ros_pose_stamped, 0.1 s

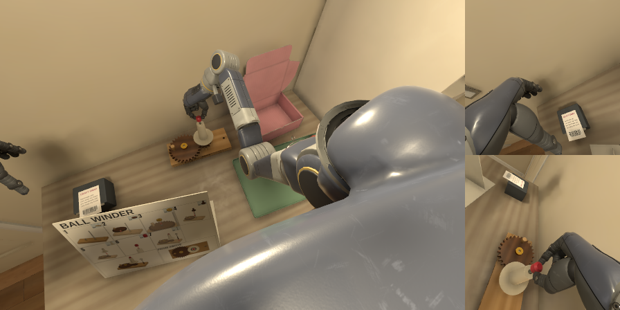R 555 -180 227, -1 0 -100, 48 88 0, 7, tips 15 31 124, 16 60 125, 7 45 64, -10 42 57, -22 42 51. L 508 289 390, 0 0 -100, -100 0 0, 96, tips 15 12 123, 21 -106 124, 4 -106 125, -13 -107 122, -28 -104 102. Base. Head -33 62. Camera 88 -34 795, 39 -26 -88, -55 -84 0
right_pose: {position: {x: 0.5548, y: -0.1798, z: 0.2273}, orientation: {x: -0.248, y: -0.969, z: 0.001, w: 0.004}}
right_gripper: {position: 0.0067}
right_thumb: {thumb_x: 0.0154, thumb_y: 0.0309, thumb_z: 0.1239}
right_index: {index_x: 0.0156, index_y: 0.0601, index_z: 0.1253}
right_middle: {middle_x: 0.0067, middle_y: 0.0451, middle_z: 0.0635}
right_ring: {ring_x: -0.0101, ring_y: 0.0424, ring_z: 0.0566}
right_little: {little_x: -0.0217, little_y: 0.0417, little_z: 0.0514}
left_pose: {position: {x: 0.5081, y: 0.2892, z: 0.3903}, orientation: {x: 0.707, y: -0.707, z: 0.000, w: 0.001}}
left_gripper: {position: 0.0960}
left_thumb: {thumb_x: 0.0151, thumb_y: 0.0120, thumb_z: 0.1231}
left_index: {index_x: 0.0211, index_y: -0.1057, index_z: 0.1242}
left_middle: {middle_x: 0.0040, middle_y: -0.1062, middle_z: 0.1253}
left_ring: {ring_x: -0.0125, ring_y: -0.1069, ring_z: 0.1215}
left_little: {little_x: -0.0281, little_y: -0.1044, little_z: 0.1022}
base: {forward: 0.0000, left: 0.0000, turn_left: 0.000}
head: {pan: -0.577, tilt: 1.081}

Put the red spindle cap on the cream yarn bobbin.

right_pose: {position: {x: 0.5542, y: -0.1800, z: 0.2268}, orientation: {x: -0.249, y: -0.969, z: 0.001, w: 0.002}}
right_gripper: {position: 0.0000}
right_thumb: {thumb_x: 0.0163, thumb_y: 0.0352, thumb_z: 0.1229}
right_index: {index_x: 0.0167, index_y: 0.0556, index_z: 0.1240}
right_middle: {middle_x: 0.0067, middle_y: 0.0441, middle_z: 0.0650}
right_ring: {ring_x: -0.0101, ring_y: 0.0424, ring_z: 0.0581}
right_little: {little_x: -0.0216, little_y: 0.0412, little_z: 0.0529}
left_pose: {position: {x: 0.5083, y: 0.2891, z: 0.3903}, orientation: {x: 0.707, y: -0.707, z: 0.000, w: 0.001}}
